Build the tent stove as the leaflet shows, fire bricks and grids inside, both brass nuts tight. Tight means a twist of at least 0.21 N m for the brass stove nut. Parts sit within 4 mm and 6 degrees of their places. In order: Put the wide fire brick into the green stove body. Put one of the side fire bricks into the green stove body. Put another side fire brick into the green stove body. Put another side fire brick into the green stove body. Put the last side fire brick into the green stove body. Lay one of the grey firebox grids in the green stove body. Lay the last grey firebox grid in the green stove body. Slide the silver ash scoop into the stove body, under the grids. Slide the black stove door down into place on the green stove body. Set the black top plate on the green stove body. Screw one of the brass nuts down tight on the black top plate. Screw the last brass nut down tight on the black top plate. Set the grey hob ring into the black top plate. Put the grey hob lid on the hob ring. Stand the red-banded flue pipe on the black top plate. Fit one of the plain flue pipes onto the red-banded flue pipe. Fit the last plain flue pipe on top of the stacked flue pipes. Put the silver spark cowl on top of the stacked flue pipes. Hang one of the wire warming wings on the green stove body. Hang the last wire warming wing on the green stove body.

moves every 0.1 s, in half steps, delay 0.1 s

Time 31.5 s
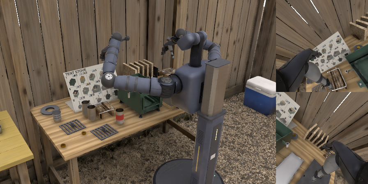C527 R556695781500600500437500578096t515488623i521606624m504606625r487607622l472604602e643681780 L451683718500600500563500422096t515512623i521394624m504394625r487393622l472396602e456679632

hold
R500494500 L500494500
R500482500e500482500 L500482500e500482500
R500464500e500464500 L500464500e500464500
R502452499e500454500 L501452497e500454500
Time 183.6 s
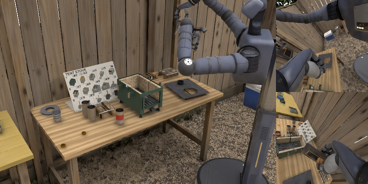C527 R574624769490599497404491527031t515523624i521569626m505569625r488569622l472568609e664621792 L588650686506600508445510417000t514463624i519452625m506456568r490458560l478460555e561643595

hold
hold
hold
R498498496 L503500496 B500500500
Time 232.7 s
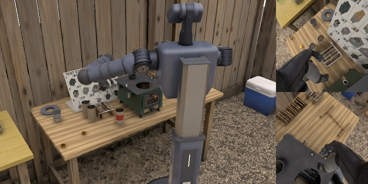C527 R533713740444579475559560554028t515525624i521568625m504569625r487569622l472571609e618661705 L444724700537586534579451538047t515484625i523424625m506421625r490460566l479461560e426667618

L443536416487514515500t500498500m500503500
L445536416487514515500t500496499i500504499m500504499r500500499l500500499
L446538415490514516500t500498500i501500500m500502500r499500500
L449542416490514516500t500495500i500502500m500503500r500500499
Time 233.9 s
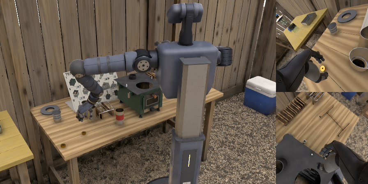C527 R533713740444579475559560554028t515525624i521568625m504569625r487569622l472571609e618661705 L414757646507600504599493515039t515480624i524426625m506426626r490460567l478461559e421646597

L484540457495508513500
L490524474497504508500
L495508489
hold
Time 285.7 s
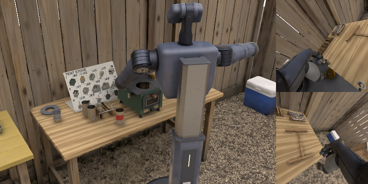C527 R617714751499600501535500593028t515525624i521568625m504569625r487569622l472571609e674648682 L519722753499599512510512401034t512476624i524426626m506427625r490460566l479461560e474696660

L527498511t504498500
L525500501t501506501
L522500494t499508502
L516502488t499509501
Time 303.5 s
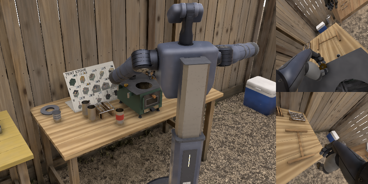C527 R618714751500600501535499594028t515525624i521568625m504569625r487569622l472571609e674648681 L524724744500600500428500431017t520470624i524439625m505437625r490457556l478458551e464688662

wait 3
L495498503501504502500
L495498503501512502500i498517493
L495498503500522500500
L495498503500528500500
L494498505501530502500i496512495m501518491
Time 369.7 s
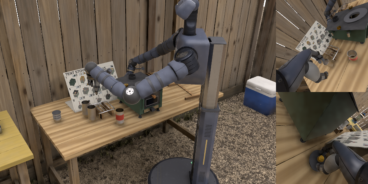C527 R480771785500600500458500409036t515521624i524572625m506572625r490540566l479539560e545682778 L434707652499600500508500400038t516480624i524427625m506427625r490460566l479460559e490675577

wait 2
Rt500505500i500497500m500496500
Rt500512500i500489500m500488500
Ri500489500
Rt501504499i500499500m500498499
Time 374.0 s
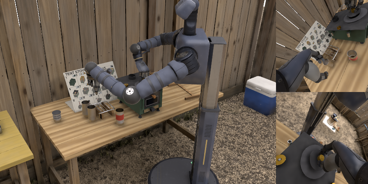C527 R509716716496600507558508419015t514533624i523563625m506563625r490543556l478542551e547665787 L434707652499600500508500400038t516480624i524427625m506427625r490460566l479460559e490674577

R503508496
R505502496
R503504496496500497500
R498506501491500495500
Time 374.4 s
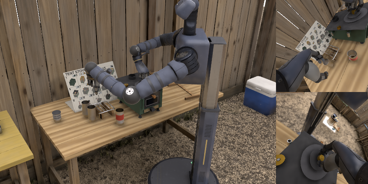C527 R509719715497600507558507419015t514533624i523563625m506563625r490543556l478542551e547666786 L434707652499600500508500400038t516480624i524427625m506427625r490460566l479460559e490674577

R497506504490500494500
R496504506491502495500
hold
R501498502499500498500
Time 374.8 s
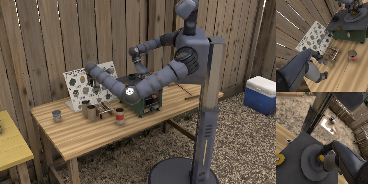C527 R509720716501600501557500418015t514533624i523563625m506563625r490543556l478542551e548667786 L434707652499600500508500400038t516480624i524427625m506427625r490460566l479460559e490674577

hold
hold
R499498498
hold
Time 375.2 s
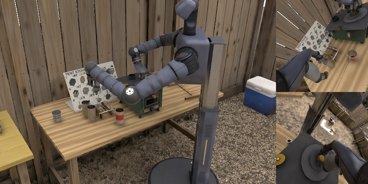C527 R509720716502600500557499418015t514533624i523563625m506563625r490543556l478542551e548667786 L434707652499600500508500400038t516480624i524427625m506427625r490460566l479460559e490674577

R500500500t501512496i499494498m500494497 L507506506500496500500t499509500i500491500m500491500
Rt500501500i500499500m500499500 L520520515500492500500t499517500i500483500m500483500
Rt500499500i500502500m500501500 L534538526500484500500
R502498499t500498500i500503500m500503500 L547552538500478500500t500509500m500491500
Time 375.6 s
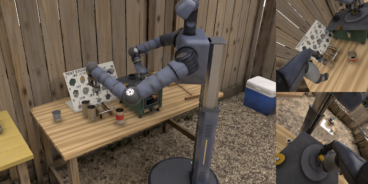C527 R509720716502600500557499418017t514532624i524564625m506563625r490543556l478542551e548667786 L436709654499600500511500401054t515488624i524418625m506418625r490460566l479460559e491676577

R502490499t500497500i500504500m500504500 L557562541500474500500
R501476502t500493500i500505500m500506500r500499502l500499501e498484505 L564570541502472499500
R500466500i500503500m500504500r500498505l500500503 L567572535502470499500
R500466500t501496500r500499504l500499503 L571574528500468500500
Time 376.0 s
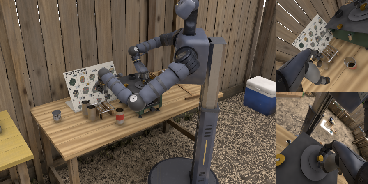C527 R509718716502600500557499418026t514527624i524568625m506568625r490543556l478542551e548665787 L447722662500600500529500404072t515497624i524410625m506410625r490460566l479460559e498686575

R502476499r500497504l501498506 L568572521500468500500
R500488500i500501500r500498504 L564566514500470500500
Rl500500503 L553556508500476500500
R500500500r500500502l500500502 L539542504500482500500
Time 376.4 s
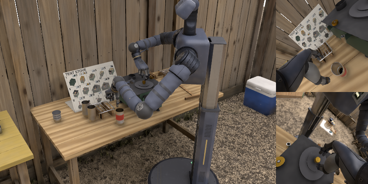C527 R509713716502600500557499418031t515524624i524570625m506570625r490540562l479539557e547663787 L462737667500600500550500414072t515497624i524410625m506410625r490460566l479460559e508697575

Rr500500502 L523526502500490500500
L512510501
Rr500500502 L503502501
L499500498500500500500
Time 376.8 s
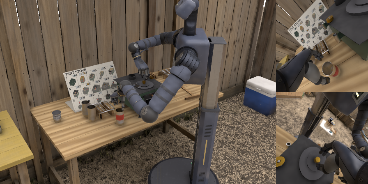C527 R509713716502600500557499418032t515523624i524570625m506570625r490540565l478539559e547663787 L467743668500600500558500418072t515497624i524410625m506410625r490460566l479460559e514702575

Rr500501501
L499512498
L500534500
L502546499
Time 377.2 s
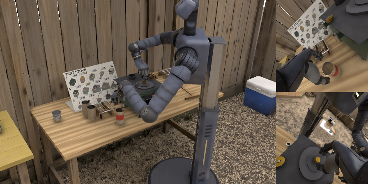C527 R509713716502600500557499418032t515523624i524570625m506570625r490540566l478539559e547663787 L467744668500600500558500418072t515497624i524410625m506410625r490460566l479460559e514702575

L500544500
L500532500
hold
hold
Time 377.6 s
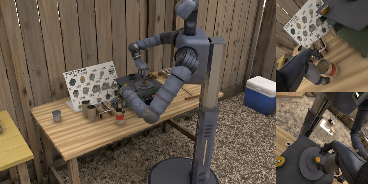C527 R509713716502600500557499418032t515523624i524570625m506570625r490540566l478539559e547663787 L467753668500600500558500418072t515497624i524410625m506410625r490460566l479460559e516704576

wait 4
L500498500
hold
hold
hold
Lt500491500i500510500m500508500
Lt500487500i500513500m500512500
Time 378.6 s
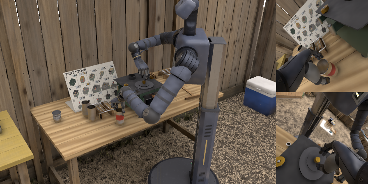C527 R509713716502600500557499418032t515523624i524570625m506570625r490540566l478539559e547663787 L467753668500600500558500418072t515497624i524410625m506410625r490460566l479460559e516704576

Lt500488500i500513500m500512500
Lt500489500m500512500
Lt501495500i500503500m500501500
L500500500t502479497i499510499m500506498r500500497l500500498
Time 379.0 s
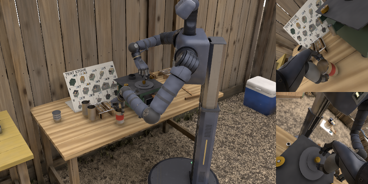C527 R509713716502600500557499418032t515523624i524570625m506570625r490540566l478539559e547663787 L467753668500600500558500418051t515487625i524421625m506422625r490460566l479460559e516704576

Lt503465491i498517497m499513496
Lt503463489i498519496m499515495r500500497l500500497
R500488500 L500490500t504461488i498523495m499519494r500500497
R500468500 L500472500i498524495r500500497l501499498
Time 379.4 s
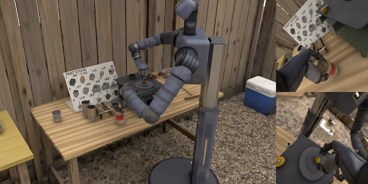C527 R509712716502600500557499418032t515523624i524570625m506570625r490540566l478539559e547663787 L467753668500600500558500418048t515484624i524421625m506422625r490460563l479460557e516704576

R500456500 L495446494r500500497l501499498
R502456499 L489424481497502499500r500500497l500499498
R500466500 L482410471496506497500t504463489i497522495m501518495l500500498
R500484500 L477402465496508497500t503464489m501517495r500499497l500500498
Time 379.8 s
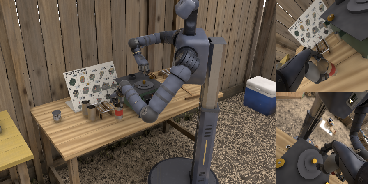C527 R509704716502600500557499418032t515523624i524570625m506570625r490540566l478539559e547661788 L466740665500600499557499418047t515485624i525421625m505422625r490460559l479459554e513701574

L475400461496508495500t503465490i497521496l500500498
L478400462494508496500t503466491m500516496l500499498
L478402462494508496500r499499499
L475400461496508497500i497520496l500499499
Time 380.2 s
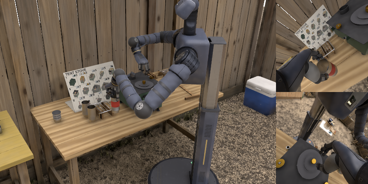C527 R509703716502600500557499418032t515523624i524570625m506570625r490540566l478539559e546661788 L461719657502600495552495414048t515485624i524421625m507422625r490459557l478459551e505691569

L475400461496508497500t503467491r499499499
L475402461494506496500
L476404463494506496500
L477410466496508497500
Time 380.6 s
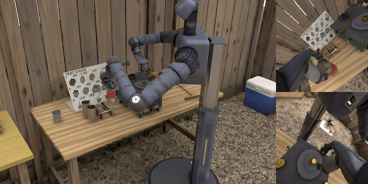C527 R509703716502600500557499418032t515523624i524570625m506570625r490540566l478539559e546661788 L455698648504600492547491412048t515485624i524421625m507422625r490458556l478458551e498680566

L482424471496506497500
L487444477496504497500
L491466486
L497486495
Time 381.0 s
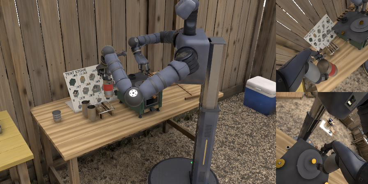C527 R509703716502600500557499418032t515523624i524570625m506570625r490540566l478539559e546661788 L452683642505599489543488410048t515485624i524421625m507422625r490458556l478458551e493670565

hold
hold
hold
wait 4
B500500497
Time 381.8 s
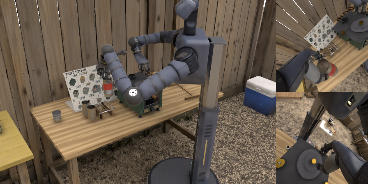C527 R509703716502600500557499418032t515523624i524570625m506570625r490540566l478539559e546661788 L452683642506599489543488411048t515485624i524421625m507422625r490458556l478458551e493669565

B500500490
B500500480
L502500504 B500500469
R502500504 B500500459
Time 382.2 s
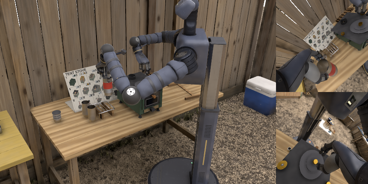C527 R511703718502600500554499416032t515523624i524570625m506570625r490540566l478539559e550661789 L451683647505599489539488409048t515485624i524421625m507422625r490458556l478458551e491670568

L502498504 B500500449
R503500501 B500500441
L501498502t504466491r500499500 B500500435
R503500501 B500500430
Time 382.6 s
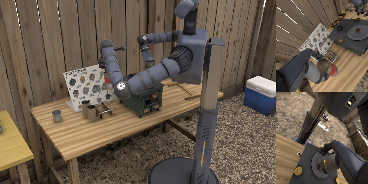C527 R522703729502600500540499408032t515523624i524570625m506570625r490540566l478539559e570661792 L452683669503599488524488404048t515485624i524421625m507422625r490458556l478458551e479670582

L501498502 B500500425
B500500422
B500500420
B500500420
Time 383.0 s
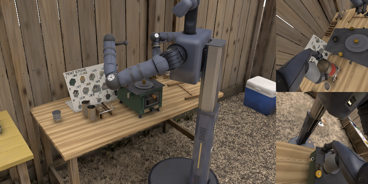C527 R541703741502600499518499402032t515523624i524570625m506570625r490540566l478539559e601660792 L459683698501599488502488401048t515485625i524421625m507422625r490457556l478458551e466670608

B500500421
B500500424
B500500429
B500500435
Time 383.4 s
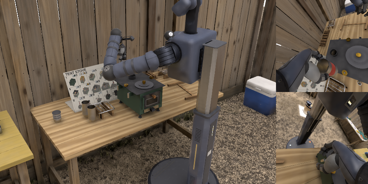C527 R563703749502600499495499400032t515523624i524570625m506570625r490540566l478539559e633660784 L472683726498599488479488403048t515485625i524421625m507422625r490457556l478458551e458670637

B500500442
B500500449
B500500458
L498498496 B500500468
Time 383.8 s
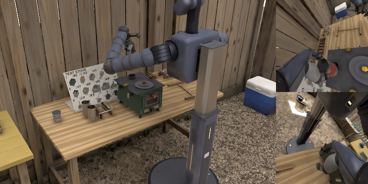C527 R579703751501600499478499402032t515523624i524570625m506570625r490540566l478539559e656660773 L486683744496599489463488408048t515485625i524421625m507422625r490457556l478458551e457670660

R497498499 B500500479
B500500489
L496500497
R497500499
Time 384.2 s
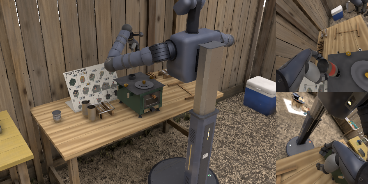C527 R584703751501600499473499404032t515523624i524570625m506570625r490540566l478539559e664661767 L491683749495599489458488410048t515485625i524421625m507422625r490457556l478458551e457670668

hold
hold
L500502500
L495520498
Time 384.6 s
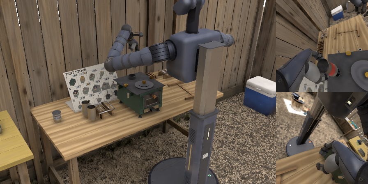C527 R584703751501600499473499404032t515523624i524570625m506570625r490540566l478539559e663661767 L491683749495599489458488410048t515485625i524421625m507422625r490457556l478458551e457670668

L489538496
L487544495502498499500
L489538496
L495522498
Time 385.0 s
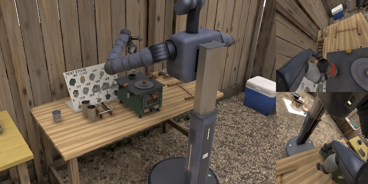C527 R584703751501600499473499404032t515523624i524570625m506570625r490540566l478539559e663661768 L489691748496599489459489410048t515485625i524421625m507422625r490457556l478458551e457673665

hold
hold
hold
hold
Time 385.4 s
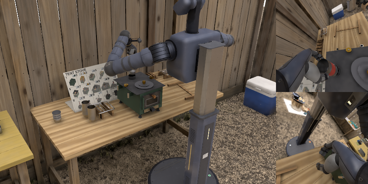C527 R584703751501600499473499404032t515523624i524570625m506570625r490540566l478539559e663661768 L488692748496599490459489410048t515485625i524421625m507422625r490457556l478458551e457674663

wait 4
L502504499497500499500
L501510497
L501514497
L500512500
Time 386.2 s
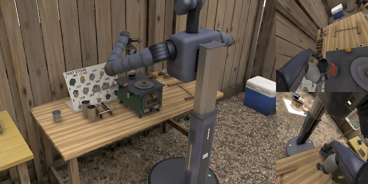C527 R584703751501600499473499404032t515523624i524570625m506570625r490540566l478539559e663661768 L488694748496599488458488410048t515485625i524421625m507422625r490457556l478458551e458675663

L502508504
L503506505502500499500
L499510498507500497500
L494516487513500494500
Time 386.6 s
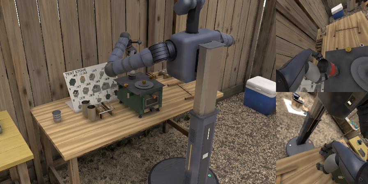C527 R584703751501600499473499404032t515523624i524570625m506570625r490540566l478539559e663661768 L489696748496599489458488410048t515485625i524421625m507422625r490457556l478458551e458676663

L493520481514500493500
L494520483513500494500
L496512491509500496500t502467491m499515496
L498504496
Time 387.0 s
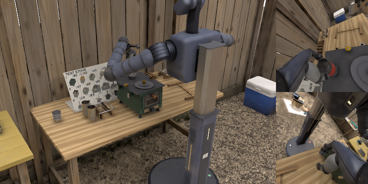C527 R584703751501600499473499404032t515523624i524570625m506570625r490540566l478539559e663661768 L487700746500600498458499409048t515485625i524421625m507423625r490457556l478458551e458680654

hold
hold
L500500500t502474494i499515497m500511497
Lt501491499i500505499m500504499
Lt500501500i500499500m500499500
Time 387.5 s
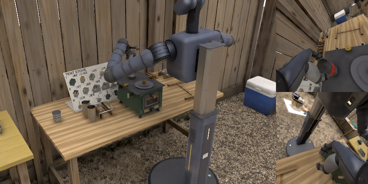C527 R584703751501600499473499404032t515523624i524570625m506570625r490540566l478539559e663661768 L487701745501600500458500409048t514485624i524421625m506423625r490457556l478458551e458680652

Lt500502500i499498500m500498500
Lt500502500i499497500m500497500
Lt500503500i500496500m500496500
Lt500511499i500489500m500489500r500501502l500502504
Lt500510500i500491500r500502506l500501503
Lt500506500i500495500m501494500r500501504l501502506
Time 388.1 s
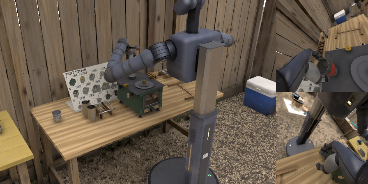C527 R584703751501600499473499404032t515523624i524570625m506570625r490540566l478539559e663661768 L487701745501600500458500409062t514492624i523414625m506416625r490458557l478459552e458680653

Lt501501500l500500503
Lr500500502l500500503
Lt500499500l500500502
L500494500t500499500r500500502
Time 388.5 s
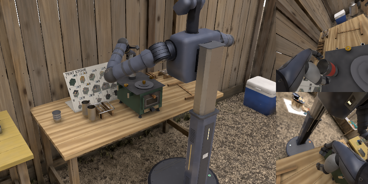C527 R584703751501600499473499404032t515523624i524570625m506570625r490540566l478539559e663661768 L487701745501600500458500409073t515498624i523409625m507410625r490459562l478460557e458680653

L500476500r500500502
L496458497r500500502l501500501
L474456492500496500500r500500502
L446462488500490500500
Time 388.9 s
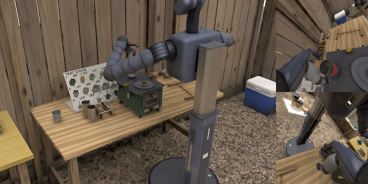C527 R584703751501600499473499404032t515523624i524570625m506570625r490540566l478539559e663661768 L486695745501600500458501409072t515497624i523409625m507410625r490459564l478460559e457679654

L418484481500486500500r500501501l500501501
L405508477500484500500r500501501
L404530470500484500500
L410544469500484500500
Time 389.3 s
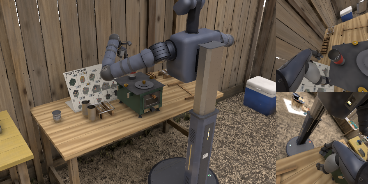C527 R584703751501600499473499404032t515523624i524570625m506570625r490540566l478539559e663661768 L469693741501600500468501405072t515497624i523409625m507410625r490460566l478461560e454675647

L416554467501486502500
L419558465499486503500
L422558462498486501500
L423558459500486500500
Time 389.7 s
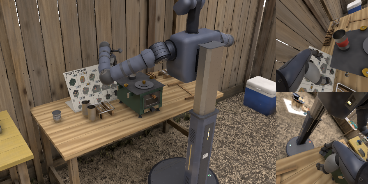C527 R584703751501600499473499404032t515523624i524570625m506570625r490540566l478539559e663661768 L451705733501600500479500402072t515497624i523409625m507410625r490460566l478461560e453676636

L423558455501486502500
L424558452501486502500
L427556448500486500500
L430556447500488500500
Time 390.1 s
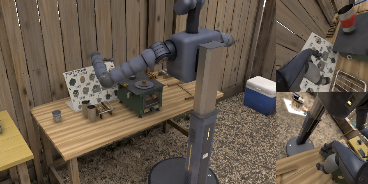C527 R584703751501600499473499404032t515523624i524570625m506570625r490540566l478539559e663661768 L434717723501600500489500401072t515497624i523409625m507410625r490460566l478461560e454676626

L431556444499488503500
L432558441499486503500
L435556438500486500500
L439554436500488500500
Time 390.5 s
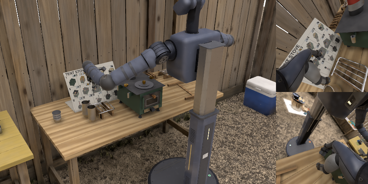C527 R584703751501600499473499404032t515523624i524570625m506570625r490540566l478539559e663661768 L419730711500600500499500400072t515497624i523409625m507410625r490460566l478461560e456677619

L444552438500488500500
L451546444501488502500
L462536458499492503500
L475524470498494501500
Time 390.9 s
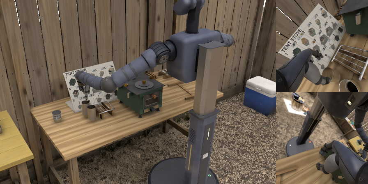C527 R584703751501600499473499404032t515523624i524570625m506570625r490540566l478539559e663661768 L408740698500600500508500400072t515497624i523409625m507410625r490460566l478461560e458678615

L487512486
hold
hold
hold
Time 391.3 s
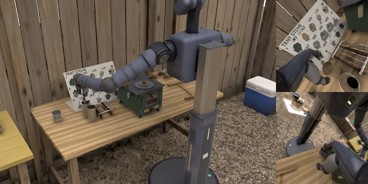C527 R584703751501600499473499404032t515523624i524570625m506570625r490540566l478539559e663661768 L405743695500600500510500400072t515497624i523409625m507410625r490460566l478461560e458679615

hold
L501516497e500500500
L503530496
L503536496
